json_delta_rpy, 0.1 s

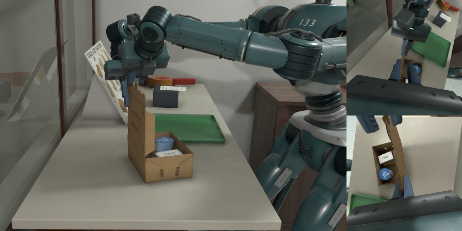R 595 -72 175, -4 42 -91, 100 3 -3, 3. L 596 7 262, 1 -70 -71, -100 -2 1, 18. Base. Camera 861 971 471, -34 -89 -29, -94 35 4

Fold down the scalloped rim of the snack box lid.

{"right": {"grip": 0.00}, "left": {"position": {"x": -0.3, "y": 0.0, "z": -0.9}, "grip": 0.00}}
